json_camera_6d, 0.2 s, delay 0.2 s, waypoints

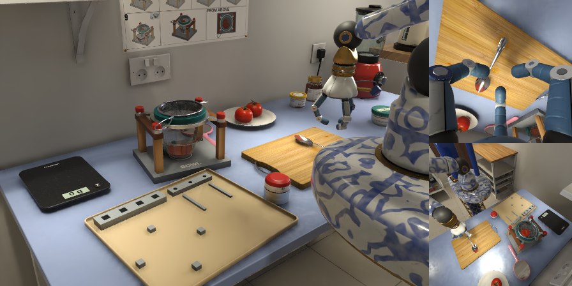R 344 -49 1119, -1 91 42, -80 24 -55, 36, tips 0 -26 133, 22 13 133, -22 13 132. Base. Camera 526, 1 -91 -42
{"arm": {"position": [0.344, -0.049, 1.119], "rotation": [0.601, 0.338, -0.724, -0.799, 0.243, -0.550], "gripper": 0.036, "thumb": [0.000, -0.026, 0.133], "index": [0.022, 0.013, 0.133], "middle": [-0.022, 0.013, 0.132]}, "base": [0.000, 0.000, 0.000]}

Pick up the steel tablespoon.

{"arm": {"position": [0.347, -0.012, 1.132], "rotation": [0.602, 0.337, -0.724, -0.799, 0.243, -0.551], "gripper": 0.029, "thumb": [0.000, -0.023, 0.132], "index": [0.020, 0.011, 0.132], "middle": [-0.020, 0.011, 0.132]}, "base": [0.000, 0.000, 0.000]}
